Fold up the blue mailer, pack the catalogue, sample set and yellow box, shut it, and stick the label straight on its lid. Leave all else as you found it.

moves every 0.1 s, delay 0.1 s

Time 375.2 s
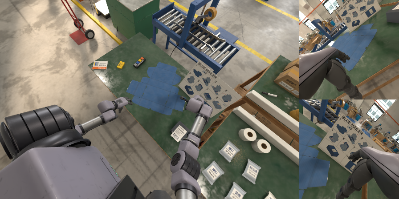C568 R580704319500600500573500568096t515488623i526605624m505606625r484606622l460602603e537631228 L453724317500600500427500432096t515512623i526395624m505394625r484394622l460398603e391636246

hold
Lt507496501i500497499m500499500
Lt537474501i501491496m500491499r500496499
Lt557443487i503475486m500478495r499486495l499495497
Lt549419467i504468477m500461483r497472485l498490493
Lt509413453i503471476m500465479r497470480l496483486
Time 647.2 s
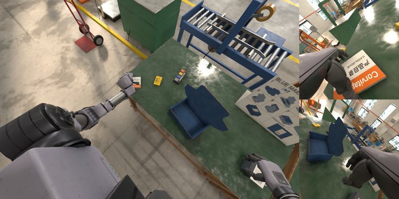C568 R615652226502600508521492598028t515525625i522569625m505568625r487569621l467569609e564632138 L464717371500600502505502400096t515523617i527384618m505383619r483383616l458388596e423648278

hold
Lt500497502i500502502m500503502r500503502l501502502
Lt500493504i499506504m500506504r501506504l501506505
Lt500490505i499509505m500509505r501509505l502508506
Li499511505m500510504r501510504l502509506
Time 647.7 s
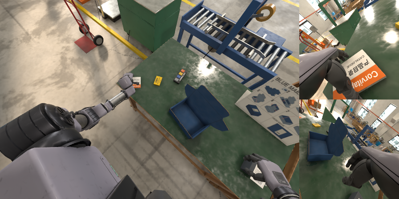C568 R615652226502600508521492598028t515525625i522569625m505568625r487569621l467569609e564632138 L464717371500600502505502400096t515519620i527388621m505387622r483388619l459392599e423648278

Lt500497501i499511503m500511502r501511502l502508505
Li500504502m500504501r500503501l501503502
Lt500497501i500498499r500501501l500502501
Lt500479505i500504501m500503501r500502501l500502501
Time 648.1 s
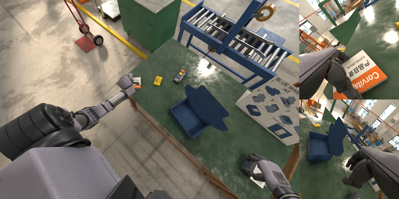C568 R615652226502600508521492598028t515525625i522569625m505568625r487569621l467569609e564632138 L464717371500600502505502400096t515515621i526396625m505397625r484396621l461400604e423648278

Lt501464505i499515503m500510501r500505501
Lt502456503i499518503m500513501r500505501
L500497500t502458503i499517503r500505501
L499488500t502455504i499520504m500516500l501503501
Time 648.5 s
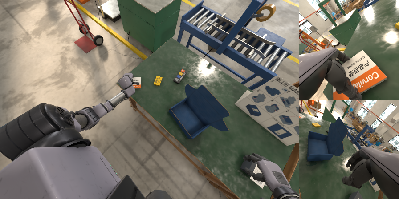C568 R615652226502600508521492598028t515525625i522569625m505568625r487569621l467569609e564632138 L464716371500600502505502400096t514513623i526397625m505398626r484397622l461402605e423648278

L500475501t502456504i499520504l501504502
L500461501t503454504i499520504r500505501
L500460500t503452503i499521503r500505501
L500478500
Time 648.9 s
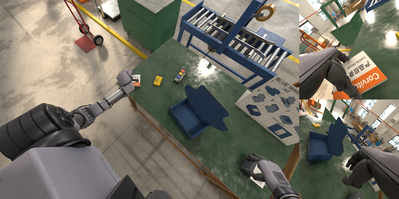C568 R615652226502600508521492598028t515525625i522569625m505568625r487569621l467569609e564632138 L464703371500600503505503400096t514513623i526398625m505398626r484397622l462406607e418646278

L500494500
hold
hold
L518494491500507500500t504452503
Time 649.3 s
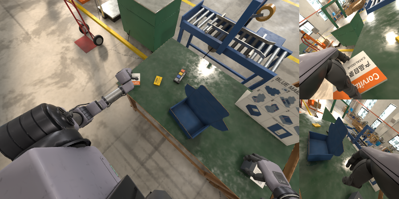C568 R615652226502600508521492598028t515525625i522569625m505568625r487569621l467569609e564632138 L463700371500600502505502400096t514512623i526398626m505398626r484397622l462406607e415645279

L535490481500515500500
L543488477500518500500
L541488477499518500500
L540489477499518500500t501469497i499512500m500507499r500503500l499497498
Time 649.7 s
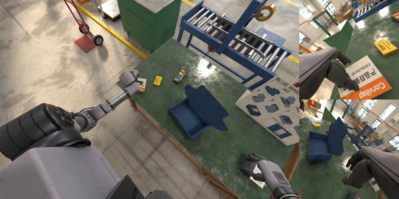C568 R615652226502600508521492598028t515525625i522569625m505568625r487569621l467569609e564632138 L476697364500600502487502401070t515493627i524410628m505406626r484400623l462406607e421648275

L540490477500518500500t498534498i502478496m500488500r500499499
L533491482500515499500i502478496
L517496491t499534498i502482496
Li501492497
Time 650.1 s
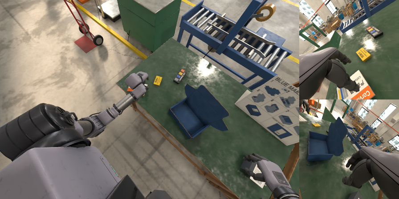C568 R615652226502600508521492598028t515525625i522569625m505568625r487569621l467569609e564632138 L492692355501600502462502407073t515494627i524409628m505403626r485401622l462406607e431652269

hold
hold
L489506502500498500500t500502499i501494498m500497499r500497500l499494497
L479513505500496500500t500504499i501492498m500496500r500496500
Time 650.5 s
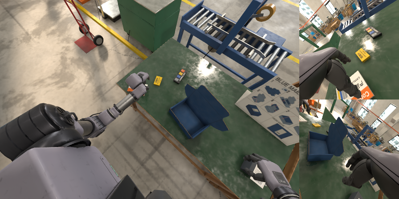C568 R615652226502600508521492598028t515525625i522569625m505568625r487569621l467569609e564632138 L493692355501600502462502408088t515506625i525405627m505400626r485401622l462406607e431652269

L474515506500495500500t500507498i501489497m500493500r499493499l498492496
L474515505500495500500t500502500i501495499m500499500r500499500l499496498
L475515505500496500500t500503499i500496498m500498499r500497500l499495497
L477514505500496500500t500505498i501495498m500495498r499495498l499494496
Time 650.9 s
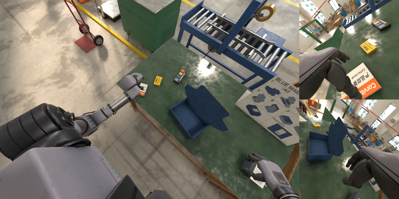C568 R615652226502600508521492597028t515525625i522569625m505568625r487569621l467569609e564632138 L483698357501600502468502405096t515511623i526396625m505395625r484395621l461401605e423650270

L485509504t500508496i501491495m500491496r499491496l498490494
Lt500510495i501490494m500490495r499491495l498490494
Lm500493496r499493496
Ll499497497
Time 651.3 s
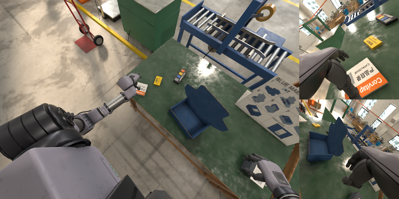C568 R615652226502600508521492597028t515525625i522569625m505568625r487569621l467569609e564632138 L477702358501600502471502404096t515521619i527387620m505385621r483386617l459392599e418648271

Ll499497497
hold
L500503500l499498498
L500519500
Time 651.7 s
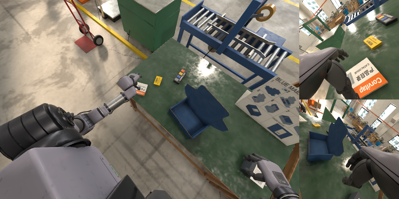C568 R615652226502600508521492598028t515525625i522569625m505568625r487569621l467569609e564632138 L477702358501600502471502404096t514523618i527384618m505383619r483383616l459392599e418648271

L500534500
L500534499
L500526499
L499515500l499498498
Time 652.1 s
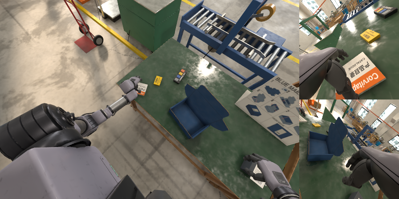C568 R615652226502600508521492598028t515525625i522569625m505568625r487569621l467569609e564632138 L477713358501600501471501404096t514523618i527384618m505383619r483383616l459393600e422650269

hold
hold
Lt501499500i500501501m500502501r500503501l501504503
Lt501495502i500504503m500506503r501506504l502508505
Lt500492504i499507505m500509505r501509505
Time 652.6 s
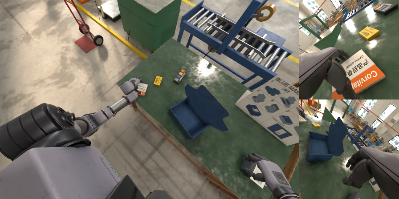C568 R615652226502600508521492598028t515525625i522569625m505568625r487569621l467569609e564632138 L476717358501600502471502404096t514523618i527384618m505383619r483383616l459394600e423650269

Lt500490505i499510505m500510504r501510505
Li499511505m500511503r501511502l500502501
Lt500498501i499506502m500504501r500504501
Li500499500m500502501
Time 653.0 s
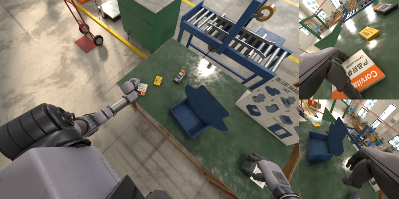C568 R615652226502600508521492597028t515525625i522569625m505568625r487569621l467569609e564632138 L476717358501600502471502404096t515514622i526394624m505395624r484396622l461402605e423650269

L500501499t500484504i500505501m500504501r500502501
Lt501467505i499512503m500510501r500504501
Lt501456503i499520504m500514501r500506501
Li499520504m500514501
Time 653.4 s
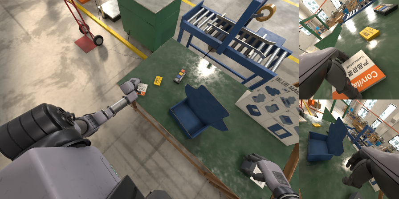C568 R615652226502600508521492598028t515525625i522569625m505568625r487569621l467569609e564632138 L477717358501600502471502404096t515513623i526395625m505396625r484396622l461402605e423650269

Lt502454503i498524505m500518500r500507501l500502501
Lt502455503i498524505l501503502
Li498524504
Li498522504
L500500499
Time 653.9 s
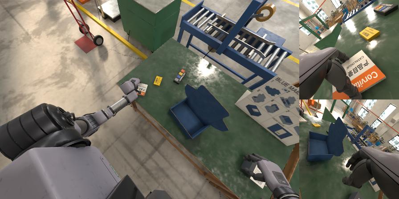C568 R615652226502600508521492597028t515525625i522569625m505568625r487569621l467569609e564632138 L477717358501600501471502404096t514513623i526397625m505398625r484397622l462405607e423650269

L500492499
L500480500
L500465501
L500457501
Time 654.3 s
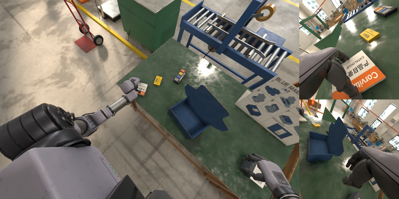C568 R615652226502600508521492598028t515525625i522569625m505568625r487569621l467569609e564632138 L477714358501600501471501404096t514512623i526397625m505397625r484397622l462406607e421650269

L500471501
L500489500
hold
hold
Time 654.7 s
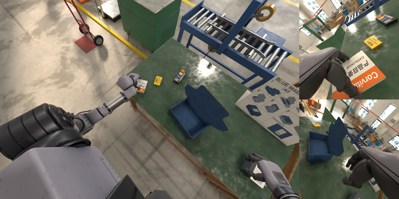C568 R615652226502600508521491597028t515525625i522569625m505568625r487569621l467569609e564632138 L476701358501600502471502404096t514512623i526397625m505397625r484397622l462406607e417648271

L521492493500506500500
L542484485500512500500t504454503i499521504r500507501
L551480482500515500500
L548481482500515500500
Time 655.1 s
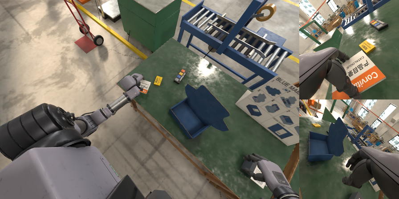C568 R615652226502600508521492597028t515525625i522569625m505568625r487569621l467569609e564632138 L486697355501600502462502407096t514512623i526397625m505397625r484397622l462406607e424650268

L548480482500515500500
L546481483500514500500
R501500500 L529488490500509500500
L509496497t501454503i499521504r500507501
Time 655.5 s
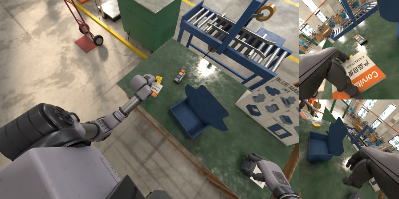C568 R615652226502600508521492598028t515525625i522569625m505568625r487569621l467569609e564632138 L506689347501600502443502418096t516512623i526396625m505398625r484398622l462406607e442653264

hold
hold
B500499499
B499494491
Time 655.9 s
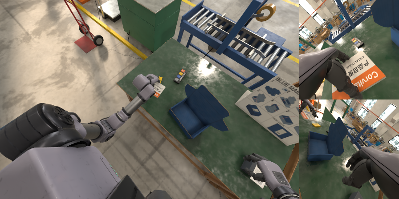C568 R615652226502600508521492598028t515525625i522569625m505568625r487569621l467569609e564632138 L509688346501600502441502420096t515512623i526396625m505397625r484397621l462406607e444653263

B496483476
B492471459
B490462445
B488457437
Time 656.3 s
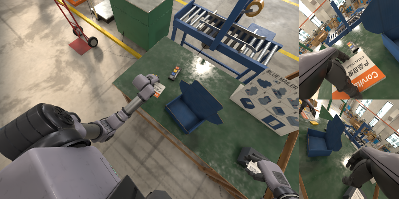C568 R615652227502600508521491597028t515525625i522569625m505568625r487569621l467570609e564632138 L509688347501600502441502419096t515512623i526396625m505397625r484397621l462406607e444653263

B487454434
B488457438
B490462445
B492471457
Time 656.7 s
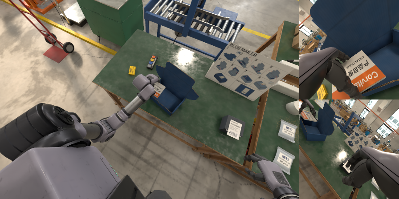C568 R615652226502600508521491597028t515525625i522569625m505568625r487569621l467570609e564632134 L509688346501600502441502419096t515512623i526396625m505397625r484397621l462406607e447653262

B495481471
B498492488
Lt501455503i499521504r500508502
Li499521504r500508502
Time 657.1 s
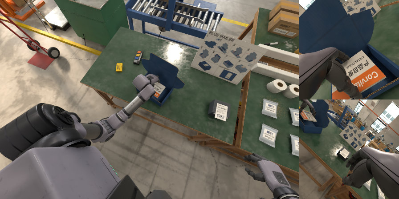C568 R616652226502600508521491597028t515525625i522569625m505568625r487569621l467569609e564632138 L509688346501600502441502419096t515512623i526396625m505397625r484397621l462406607e444653264

Li499521504r500508502
Li499520504r500507501
Li499520504r500507501
R500500500 Li499520504r500507501
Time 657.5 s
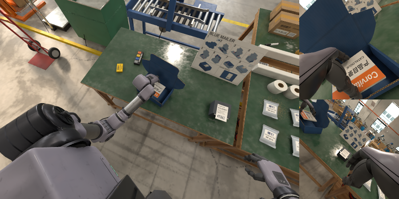C568 R615652226502600508521492597028t515525625i522569625m505568625r487569621l467569609e564632138 L509688346501600502441502419096t515512623i526396625m505397625r484397622l462406607e444653264

Li499520504r500508502
Li499520504r500508502
Li499520504r500507502
L501502501i499520504r500507501
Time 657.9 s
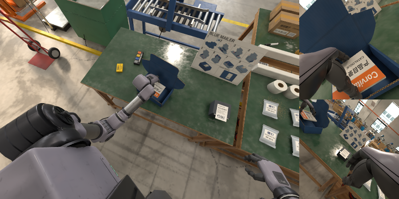C568 R615652226502600508521492598028t515525625i522569625m505568625r487569621l467569609e564632138 L509688346501600502441502419096t515512623i526396625m505397625r484397622l462406607e444653264

L504516505i499520504r500506501
L508531509i499520504r500506501
L507538507i499520504r500507501
L503538504i499520504r500507501
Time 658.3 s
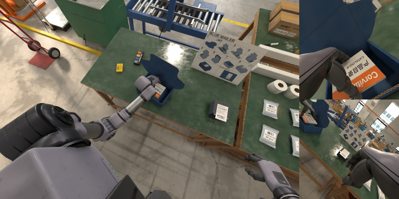C568 R615652226502600508521492598028t515525625i522569625m505568625r487569621l467569609e564632138 L511698349501600501441502419096t515512623i526396625m505397625r484397622l462406607e446653265

L501536502i499520504r500507501
L501532501i499520504r500507501
L501526500i500520504r500508502
L500518500t501466504i500515503m500513500r500506501
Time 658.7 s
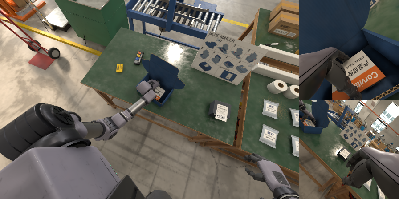C568 R615652226502600508521492598028t515525625i522569625m505568625r487569621l467569609e564632138 L511711349501600501441502419096t515512623i526396625m505397625r484397622l462406607e448653266

L500509501t500489503i500505502m500504501r500502500
Lt500501500i500499500m500499500r500499500
L499501500l500499500
Lt500499500i500499500m500499500r500498500
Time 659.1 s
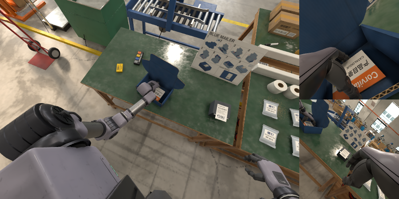C568 R615652226502600508521492598028t515525625i522569625m505568625r487569621l467569609e564632138 L512716350501600501441502419096t515515622i526395625m505397625r484396622l462406607e449653266

Lt500499500i500499500m500499500l500498499
Lt500501499i500498499m500497500r500497500l499498499
hold
hold
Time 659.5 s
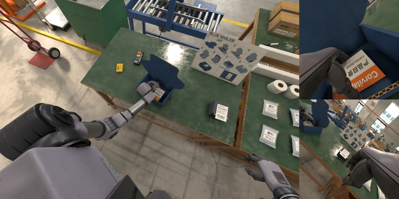C568 R615652226502600508521492598028t515525625i522569625m505568625r487569621l467569609e564632138 L511716350501600502441502419096t515515621i526393624m505394625r484394622l462405607e449653266

hold
Lt500499501
hold
hold
L500487500
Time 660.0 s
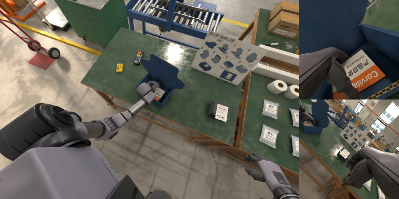C568 R615652226502600508521492598028t515525625i522569625m505568625r487569621l467569609e564632138 L511716350501600502441502419096t515516622i526392623m505393625r484393622l462404606e449653266

L500471500t500499500
L500458499m500498499r500499499
L497452499t500496501i500502501m500502500r500503500l500502501
L484459504499501500500t500494502i499505502m500506500r501506500l501503501
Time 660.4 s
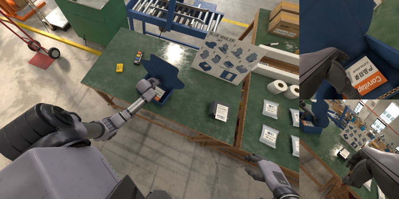C568 R615652226502600508521492598028t515525625i522569625m505568625r487569621l467569609e564632138 L511702349501600502441502419096t515514622i526392623m505392625r484393621l462404606e447653265

L470470510499502500500t500491502i499508502m500510500r501509500l501504502
L459485516500503500500t500490501i499510501m500511500r501510500
L453495520500505500500i499510500m500506500r500505500
L452499523499506500500t500494500i500504499m500505500r500505500
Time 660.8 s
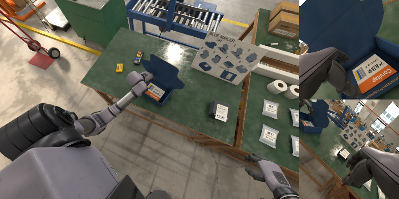C568 R615652226502600508521491597028t515525625i522569625m505568625r487569621l467569609e564632138 L497691354501600502438502422085t515503624i525403626m505404625r485404622l462408608e433651271

L452500525499507500500t500496500i500504500m500504500r500504500l500501500
L452502524500509500500t500491501i500503501
L452505523500511500500t500499500i500502500
L450508521500515500500l500501501
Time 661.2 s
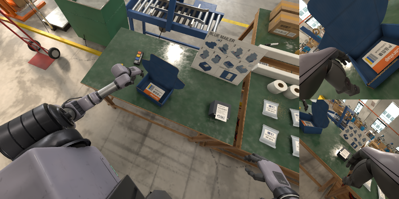C568 R615652226502600508521491597028t515525625i522569625m505568625r487569621l467569609e564632138 L476692365501600501428502430073t515496625i525409626m505408625r485408622l463409608e407640285

L454509518500516500500
L471506511500510500500t500501500
L490502504l500499500
hold
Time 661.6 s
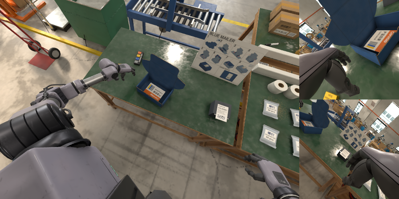C568 R615652226502600508521491597028t515525625i522569625m505568625r487569621l467569609e564632138 L460695371501600501417502444075t515498624i525409625m505408625r485408622l463410609e392624296

hold
hold
B503506498
B508516495
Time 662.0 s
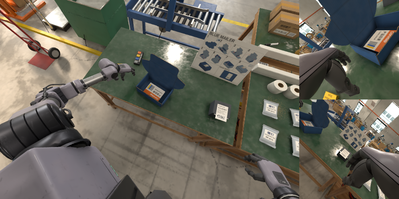C568 R615652226502600508521492598028t515525625i522569625m505568625r487569621l467569609e564632138 L460695371501600501417501444075t515498624i525409625m505408625r485408622l463409608e392623296

B513528491
B518539487
B522547484
B525552483
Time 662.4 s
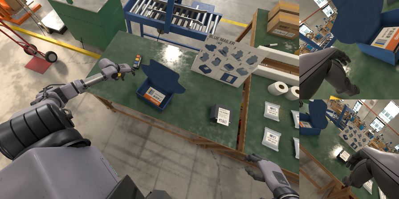C568 R615652226502600508521492598028t515525625i522569625m505568625r487569621l467569609e565632136 L460695371501600501417501444075t515498624i525409625m505408625r485408622l463409608e392624293

B527555482
B527555481
B527555481
B524550483
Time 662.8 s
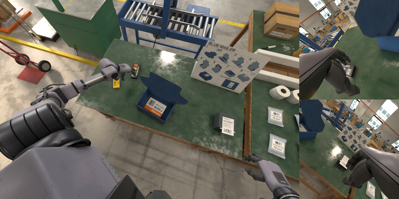C568 R615652226502600508521491597028t515525625i522569625m505568625r487569621l467569609e566632135 L460695371501600501417501444075t515498624i525409625m505408625r485408622l463409608e392624292

B521545485
B518537488
B513528491
B508517494
